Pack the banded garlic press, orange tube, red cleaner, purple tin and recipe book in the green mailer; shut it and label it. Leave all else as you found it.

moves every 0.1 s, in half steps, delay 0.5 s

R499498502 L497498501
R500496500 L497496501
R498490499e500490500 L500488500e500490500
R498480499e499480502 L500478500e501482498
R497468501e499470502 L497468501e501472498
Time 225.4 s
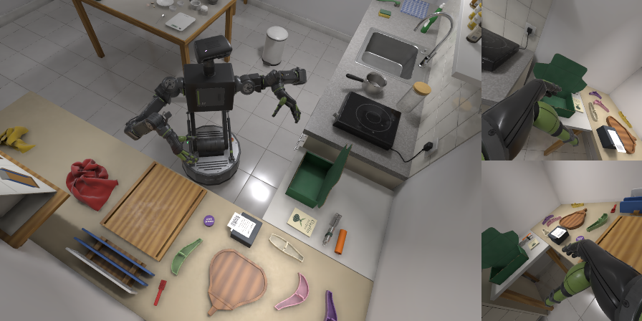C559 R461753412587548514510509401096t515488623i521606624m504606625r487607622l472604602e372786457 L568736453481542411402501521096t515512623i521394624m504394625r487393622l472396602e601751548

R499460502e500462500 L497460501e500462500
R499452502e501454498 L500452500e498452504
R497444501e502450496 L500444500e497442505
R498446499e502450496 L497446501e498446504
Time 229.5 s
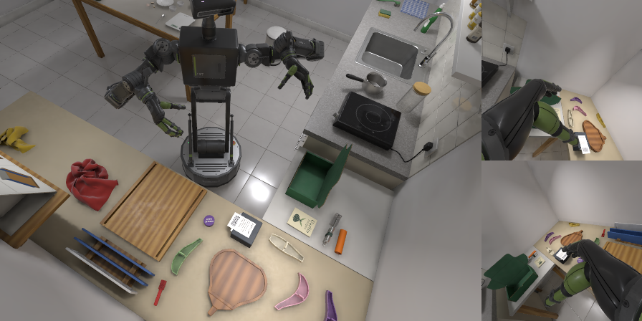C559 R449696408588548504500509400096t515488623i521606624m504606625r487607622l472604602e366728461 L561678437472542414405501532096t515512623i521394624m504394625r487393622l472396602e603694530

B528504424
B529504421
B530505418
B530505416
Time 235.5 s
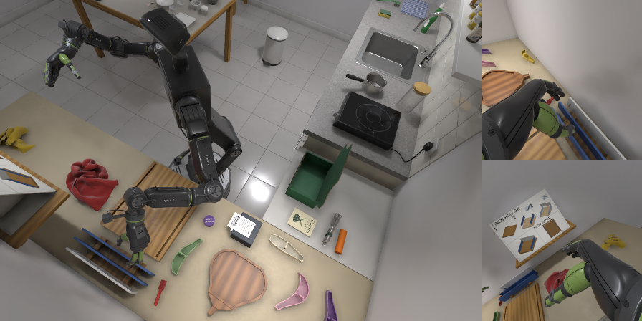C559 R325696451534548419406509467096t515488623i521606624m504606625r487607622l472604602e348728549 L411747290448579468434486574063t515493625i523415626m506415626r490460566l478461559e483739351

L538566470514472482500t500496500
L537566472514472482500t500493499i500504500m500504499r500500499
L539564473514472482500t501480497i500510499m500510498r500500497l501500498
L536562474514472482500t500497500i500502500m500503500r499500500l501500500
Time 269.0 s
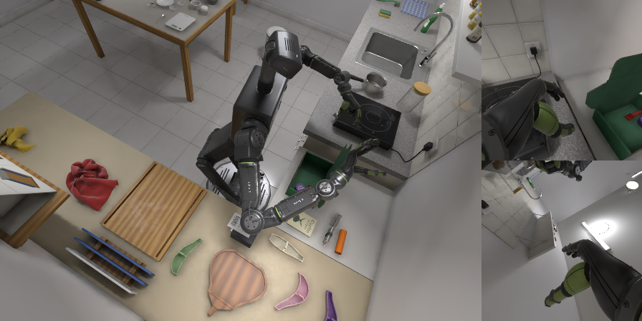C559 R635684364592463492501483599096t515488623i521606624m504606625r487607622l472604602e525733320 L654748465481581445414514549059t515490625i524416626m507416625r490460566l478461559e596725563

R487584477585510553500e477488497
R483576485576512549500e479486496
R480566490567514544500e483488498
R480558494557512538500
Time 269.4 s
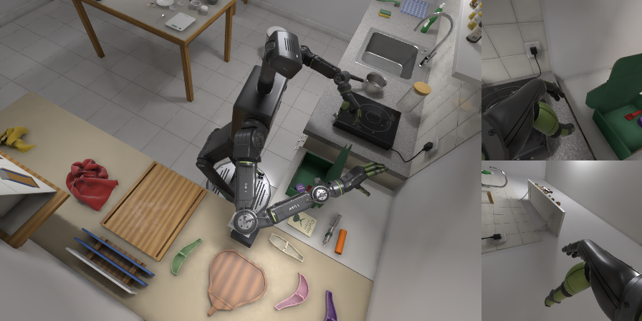C559 R638707353594533493532419549096t515488623i521606624m504606625r487607622l472604602e517731319 L654748465481581445414514549059t515490625i524416626m507416625r490460566l478461559e596725563

R481550497545512530500
R483538498533510524500
R487524500523506516500
R491512500513504509500
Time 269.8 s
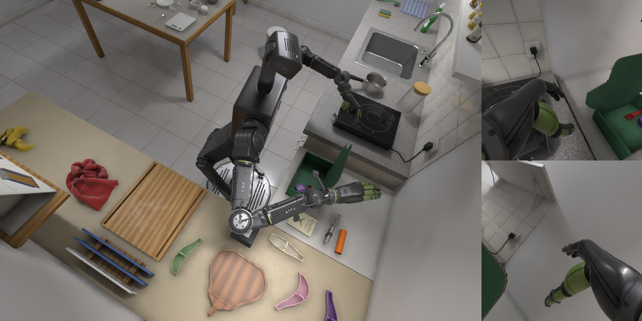C559 R635726350576563515564423497096t515488623i521606624m504606625r487607622l472604602e512729318 L654748464481581445414514549059t515490625i524416626m507416625r490460566l478461559e596725563

hold
hold
hold
hold
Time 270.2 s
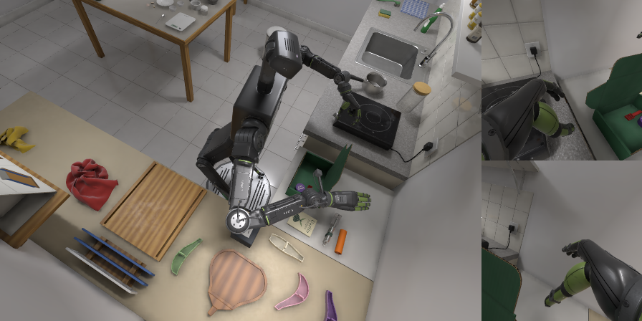C559 R631734350566570528575439475096t515488623i521606624m504606625r487607622l472604602e510728318 L654748464481581445414514549059t515490625i524416626m507416625r490460566l478461559e596725563

hold
R497496501
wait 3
Rt500499500i500502500
Rt500493497i500508496m500505498r500502499
Rt500485492i500515491m500513492r500509495l500505497
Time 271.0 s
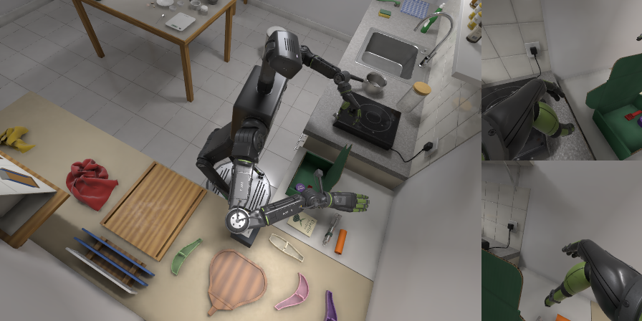C559 R631735350564571530577442471096t515488623i521606624m504606625r487607622l472604602e510728318 L654748464481581445414514549059t515490625i524416626m507416625r490460566l478461559e596725563

Rt501479487i500520486m500518488r500513492l499509494
Rt501482486i500519485m500518486r500520485l498516486
Rt499489490m500513490l498516484
R497498501t499495495i500506494m500507494r500510492
Rt499499498r500505496
hold
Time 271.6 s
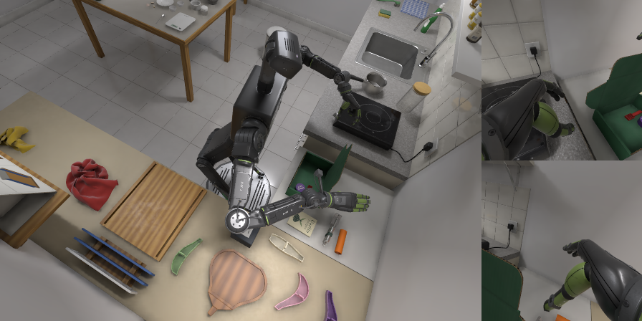C559 R631735350564571530577442471096t515474616i521618619m504618619r487614617l472608600e510728318 L654748464481581445414514549059t515490625i524416626m507416625r490460566l478461559e596725563

R494496503498494504500r500501499l499503496
R485492508494486508500l499503496
R476488512490478511500i500499500m500499500r500499501l499503497
R470488514486472513500m500499501
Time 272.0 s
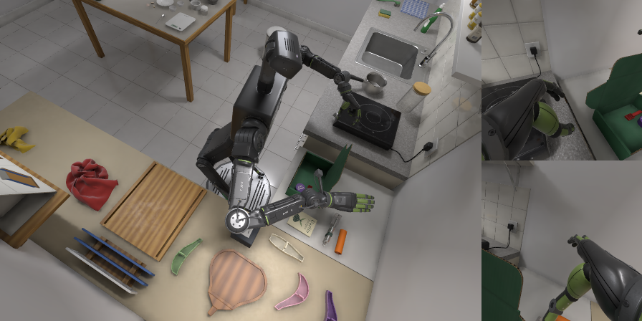C559 R631735350564571530577442471096t515464607i521629607m504630608r487630605l470622588e510728318 L654748464481581445414514549059t515490625i524416626m507416625r490460566l478461559e596725563

R470486514485468515500t500502501i500498501m500499500r500499501
R469486516485468515500t500505504i500497503m500499501
R468486517485468515500t500501501i500500501r500499501l500499501
R468488517485468515500t500504503i500498501m500499501
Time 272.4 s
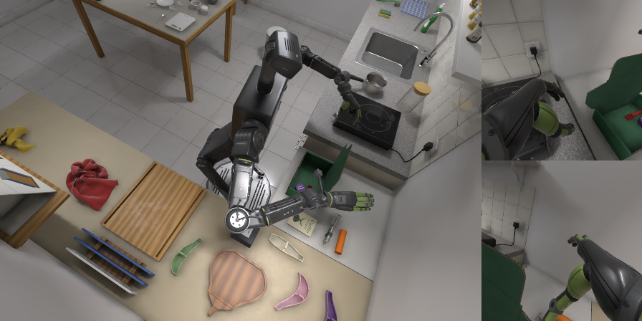C559 R629735351559574532581445479096t515464606i521630607m504630608r487631604l470622587e509724317 L654748464481581445414514549059t515490625i524416626m507416625r490460566l478461559e596725563

R468486517487466516500t500499499i500499500r500499501
R467484517487466516500t500503502i500497502m500499501
R464484513487466516500t500499500i500501500m501500500r500498501l501499501
R460484508487468516500t500505504i500498502m500498501r500499501
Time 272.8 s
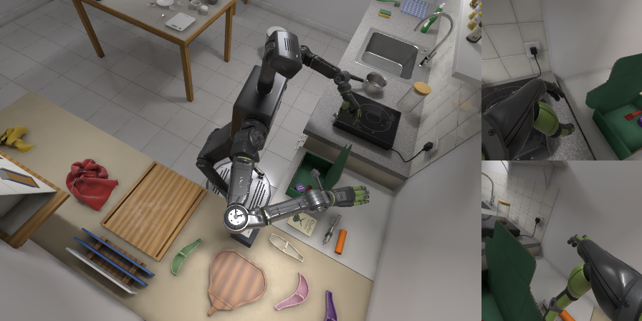C559 R621733355541584534589454507096t515467609i521627609m504629609r487630606l469624584e508715316 L654748464481581445414514549059t515490625i524416626m507416625r490460566l478461559e596725563

R454482494489468517500t500500501i500501499m500501500r500497503l501498503
R446480474490470520500t500506504i500495503m500497502
R445490449491470518500t500498500i500497503m500496504r500496503
R453504421490470515500t500501501r500497502l501497503
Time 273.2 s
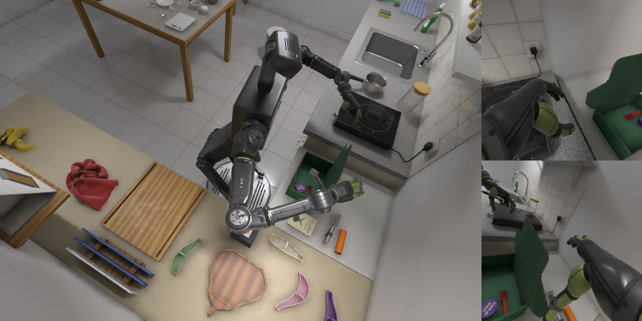C559 R615731358525591534589465530096t515468609i521625610m504628610r487629606l470623585e511715315 L654748464481581445414514549059t515490625i524416626m507416625r490460566l478461559e596725563

R466528410490472511500t500500501i500498503m500496504r500496503l501496504
R478552412489474508500t500502502i500498502m500496503
R484574426488478505500t500503502i500496503m500496504r500496503l501497503
R487590446490480502500l500498502
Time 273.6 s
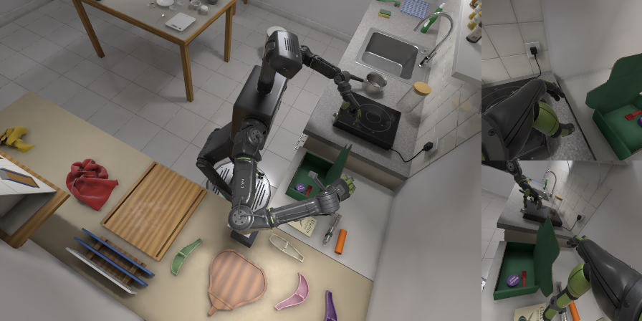C559 R602728352503596529581481555096t515472613i521623612m504626612r487625610l471621588e514714315 L654748465481581445414514549059t515490625i524416626m507416625r490460566l478461559e596725563

R485600468489482499500i500497501m500499500r500497502l500498502
R484606487488484498500t500509504i500492503m500496500
R483606502488486496500t500501501i500498502m500497502r500498502l500498502e480510503
R481606515489488494500t500503502i500501499m500500501
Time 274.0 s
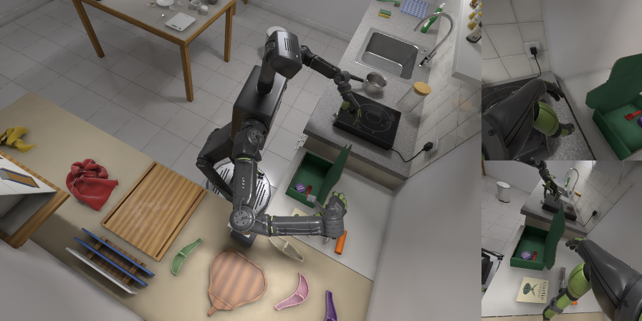C559 R597738334493598521570489571096t515472614i521620615m504621616r488621613l472617592e516717315 L654748464481581445414514549059t515490625i524416626m507416625r490460566l478461559e596725563

R479602523491488495500t500508503i500498501m500498501r500498501l500498502
R479602527491488495500t500499500i500500501m500499501
R482590527491490495500t500502501i500501499m500499500r500499501
R485572524493492496500t500505502i500498501m500497501
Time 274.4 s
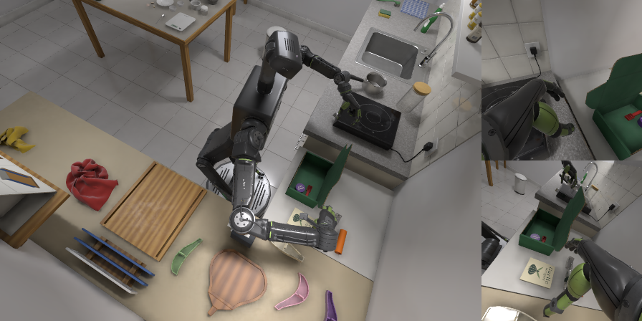C559 R594760330493599513560494580096t515478617i521614618m504617618r488618615l472615594e513720316 L654748464481581445414514549059t515490625i524416626m507416625r490460566l478461559e596725563

R490544515t500499499i500499500m500499501
R494518508499498497500t500502501i500497502m500499501
Rt500507502i500494502m500499500
Rt500512504i500493503m500497501
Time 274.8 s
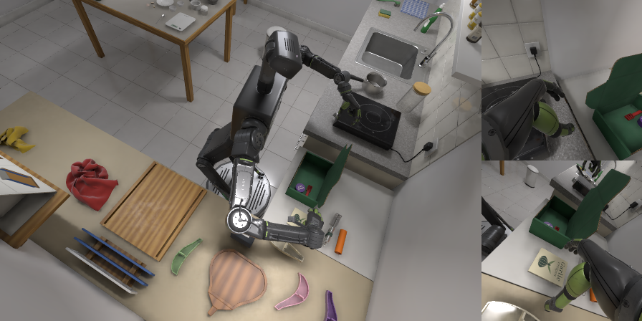C559 R590782335495600506553498585096t515480618i521615619m504616619r488616616l472613596e510724317 L654748464481581445414514549059t515490625i524416626m507416625r490460566l478461559e596725563

Rt500495498i500503499m500501500
R506508510
R519526528
R528540542
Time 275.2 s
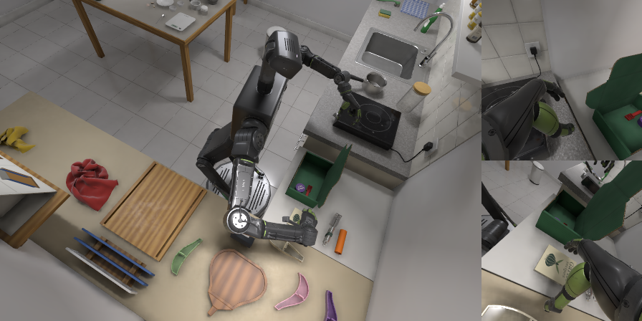C559 R589788336497600504551498586096t515483620i521612620m504615620r488616617l472613596e509725318 L654748464481581445414514549059t515490625i524416626m507416625r490460566l478461559e596725563

R532546546
R525546538
R513544523e520524508
R502542510e513516505
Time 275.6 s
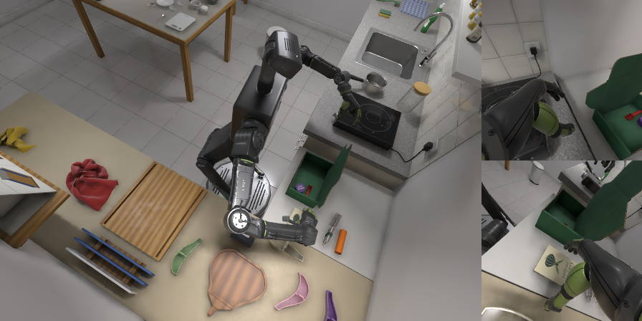C559 R590790338497600504551498586096t515481619i521614619m504615620r488616617l472613596e509726318 L654748464481581445414514549059t515490625i524416626m507416625r490460566l478461559e596725563

R500540504
R497530501t500510505i500489506m500488505r500486505l500489507
R498514499t500512506
Rt500512506i500487506m500488505r500488504l500491506
